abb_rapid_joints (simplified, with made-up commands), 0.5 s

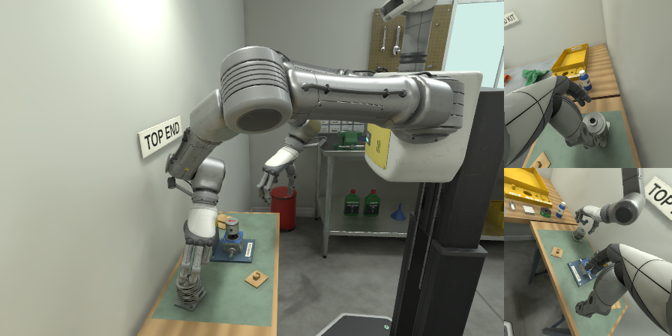R joints 105 29 -96 127 -129 63 -82, 410 72 166, 0 0 -100, 80 60 0, 69, tips 12 8 134, 25 93 136, 7 94 135, -11 43 71. L joints 91 51 -112 88 -102 89 -6, 616 336 100, 28 13 -95, 37 -93 -2, 69, tips 12 -8 134, 26 -93 136, 7 -94 135, -11 -43 71. Torso joints 815. Base. Camera 379 837 522, 14 -93 -33, -99 -14 -3
T_ROB_R: MoveAbsJ [104.8,29.5,-95.6,126.7,-129.0,62.5,-82.1], v10, fine, tool0;
T_ROB_R: g_MoveTo 69.3;
T_ROB_R: Set_thumb [11.6,8.1,133.9];
T_ROB_R: Set_index [25.5,93.3,135.5];
T_ROB_R: Set_middle [7.0,93.8,135.3];
T_ROB_R: Set_ring [-10.9,43.4,71.1];
T_ROB_L: MoveAbsJ [91.4,50.8,-112.3,87.8,-102.0,88.5,-5.8], v10, fine, tool0;
T_ROB_L: g_MoveTo 69.4;
T_ROB_L: Set_thumb [11.6,-8.1,134.3];
T_ROB_L: Set_index [25.6,-93.4,135.7];
T_ROB_L: Set_middle [6.7,-94.0,135.3];
T_ROB_L: Set_ring [-11.0,-43.4,71.2];
Set_torso [815.2];
Set_base [0.0,0.0,0.0];

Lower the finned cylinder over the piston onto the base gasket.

T_ROB_R: MoveAbsJ [104.7,29.5,-95.7,126.6,-129.1,62.5,-82.2], v10, fine, tool0;
T_ROB_R: g_MoveTo 69.1;
T_ROB_R: Set_thumb [12.1,8.0,133.9];
T_ROB_R: Set_index [25.5,93.4,135.5];
T_ROB_R: Set_middle [6.9,93.3,135.3];
T_ROB_R: Set_ring [-10.9,43.3,70.5];
T_ROB_L: MoveAbsJ [89.8,49.7,-112.5,86.5,-102.7,87.5,-5.3], v20, fine, tool0;
T_ROB_L: g_MoveTo 69.8;
T_ROB_L: Set_thumb [11.5,-6.9,134.3];
T_ROB_L: Set_middle [6.7,-93.9,134.6];
T_ROB_L: Set_ring [-11.0,-43.5,71.1];
Set_base [0.1,0.1,0.0];
